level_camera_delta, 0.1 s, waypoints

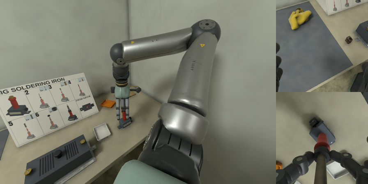R -80 369 444, -1 100 2, 7 2 -100, 21, tips 0 -21 145, 23 78 145, 0 18 146, -23 78 145. L -574 243 -121, -14 67 73, 99 4 16, 126, tips 0 76 145, 23 -74 147, 0 -74 147, -23 -74 147. Base. Head -67 31. Camera 510, 0 52 86, 100 0 0

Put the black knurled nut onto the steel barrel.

R502500500498601501485t500509497i500500500m500489496r500500500 L500500500500500500500 B500500500 E502500
